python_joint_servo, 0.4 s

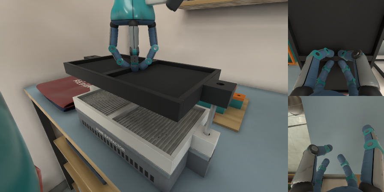R joints 86 44 -59 110 97 -101 121, 398 -115 229, 0 0 -100, 80 -61 0, 20, tips 0 -20 123, 75 0 122, 0 14 124, -32 0 123. L joints 84 86 -75 137 -80 81 -59, 318 288 179, 0 -1 -100, -62 -78 1, 17, tips 0 15 122, 15 0 122, 0 -16 122, -16 0 122. Torso joints 426. Base. Head 47 27. Camera 139 67 248, 61 65 -45, 73 -68 0
right.servo_j([1.505, 0.773, -1.035, 1.917, 1.694, -1.762, 2.115])
right.gripper.move(0.020)
right.move_thumb(0.000, -0.020, 0.123)
right.move_index(0.075, 0.000, 0.122)
right.move_middle(0.000, 0.014, 0.124)
right.move_ring(-0.032, 0.000, 0.123)
left.servo_j([1.464, 1.496, -1.308, 2.397, -1.391, 1.409, -1.036])
left.gripper.move(0.017)
left.move_thumb(0.000, 0.015, 0.122)
left.move_index(0.015, 0.000, 0.122)
left.move_middle(0.000, -0.016, 0.122)
left.move_ring(-0.016, 0.000, 0.122)
torso.move(0.426)
base.move(0.000, 0.000, 0.000)
head.move(0.820, 0.470)

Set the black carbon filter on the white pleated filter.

right.servo_j([1.505, 0.774, -1.035, 1.918, 1.694, -1.762, 2.115])
right.gripper.move(0.021)
right.move_middle(0.000, 0.014, 0.123)
left.servo_j([1.441, 1.489, -1.318, 2.401, -1.423, 1.394, -1.030])
left.gripper.move(0.002)
left.move_thumb(0.000, 0.001, 0.114)
left.move_index(-0.009, -0.006, 0.106)
left.move_middle(0.000, 0.006, 0.108)
left.move_ring(0.007, -0.006, 0.107)
base.move(0.000, 0.000, 0.001)
head.move(0.817, 0.471)
